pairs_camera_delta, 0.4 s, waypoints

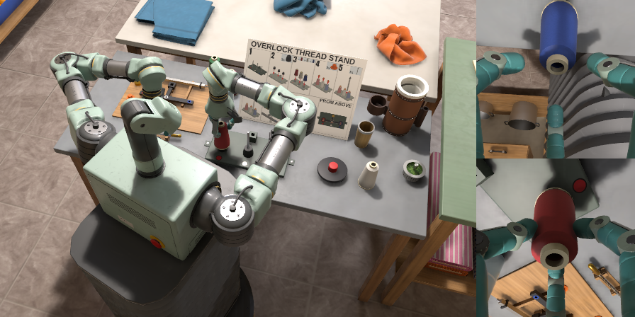R -59 -105 1547, 1 59 81, -98 18 -12, 37, tips 0 -27 146, 23 13 146, -22 13 146. L -284 -83 1528, -9 76 64, 95 -14 29, 66, tips 0 41 147, 36 -20 146, -35 -21 146. Base. Camera 1321, -1 -59 -81

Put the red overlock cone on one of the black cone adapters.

R: position x=+0 y=+15 z=+21 rotation rx=+0.2 ry=+0.1 rz=+0.5 grip=-14 thumb thumb_x=+0 thumb_y=+20 thumb_z=-9 index index_x=-25 index_y=-17 index_z=-15 middle middle_x=+24 middle_y=-13 middle_z=-13 | L: position x=-1 y=-1 z=+0 rotation rx=+0.3 ry=+0.1 rz=+0.0 grip=+1 thumb thumb_x=+0 thumb_y=-1 thumb_z=+0 index index_x=+0 index_y=+0 index_z=+0 middle middle_x=-1 middle_y=+0 middle_z=+0 | base forward=+0 left=+0 turn_left=-0.1
